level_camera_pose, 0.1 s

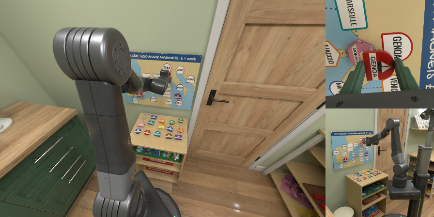R 29 304 727, 21 12 97, 4 -99 11, 47. Base. Head -40 40. Camera 742, 0 64 77, 100 0 0
R507576432521512597504401511047 B500500500 E500500

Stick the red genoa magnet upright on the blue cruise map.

R506568439519498598500400498037
